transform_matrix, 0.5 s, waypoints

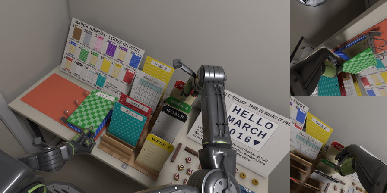R 593 -331 275, -12 9 -99, 99 -1 -12, 16, tips 15 32 124, 24 62 125, 6 62 125, -10 40 66, -21 39 59. L 375 -48 72, 100 -3 -2, 2 19 98, 0, tips 16 -39 124, 25 -49 125, 6 -50 125, -10 -43 56, -22 -42 51. Base. Camera 62 -296 824, 62 13 -77, 42 -89 19
right matrix: 0.017 0.992 -0.122 0.593 0.996 -0.006 0.091 -0.331 0.090 -0.123 -0.988 0.275; gripper: 0.016; thumb: 0.015 0.032 0.124; index: 0.024 0.062 0.125; middle: 0.006 0.062 0.125; ring: -0.010 0.040 0.066; little: -0.021 0.039 0.059
left matrix: 0.031 0.024 0.999 0.375 0.981 0.190 -0.034 -0.048 -0.190 0.982 -0.017 0.072; gripper: 0.000; thumb: 0.016 -0.039 0.124; index: 0.025 -0.049 0.125; middle: 0.006 -0.050 0.125; ring: -0.010 -0.043 0.056; little: -0.022 -0.042 0.051
base: 0.000 0.000 0.000

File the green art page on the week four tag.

right matrix: 0.020 0.992 -0.125 0.590 0.996 -0.008 0.089 -0.331 0.087 -0.126 -0.988 0.261; thumb: 0.015 0.031 0.124; middle: 0.006 0.063 0.125; little: -0.022 0.039 0.060
left matrix: 0.076 0.037 0.996 0.374 0.967 0.242 -0.083 -0.041 -0.244 0.970 -0.018 0.063; thumb: 0.019 -0.073 0.106; index: 0.018 -0.030 0.116; middle: 0.005 -0.035 0.115; ring: -0.010 -0.044 0.056; little: -0.021 -0.041 0.052
